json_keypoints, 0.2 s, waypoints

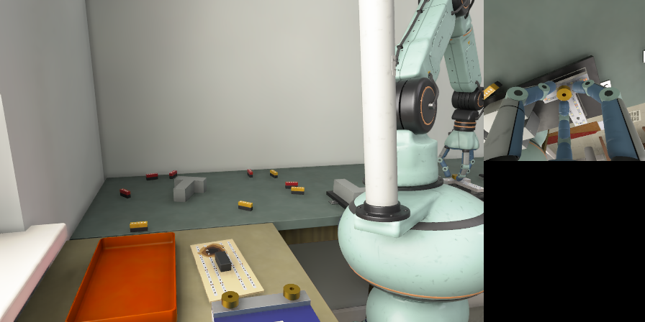R -40 -498 50, 0 0 -100, -100 -8 0, 32, tips 0 -24 147, 21 12 146, -21 12 146. Base. Camera -327 775 381, 70 -67 -25, -70 -72 0
{"arm": {"points": [-39.8, -498.3, 170.0, -14.2, -496.5, 50.0, -65.8, -500.4, 50.0], "thumb": [0.0, -24.0, 146.7], "index": [20.6, 11.8, 146.2], "middle": [-20.9, 11.6, 146.5]}, "base": [0.0, 0.0, 0.000]}

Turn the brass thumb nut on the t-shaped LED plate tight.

{"arm": {"points": [-39.8, -497.6, 170.2, -18.0, -484.6, 50.2, -61.7, -511.1, 50.2], "index": [21.1, 11.8, 146.1], "middle": [-20.3, 11.0, 146.3]}, "base": [-0.6, 0.5, 0.000]}
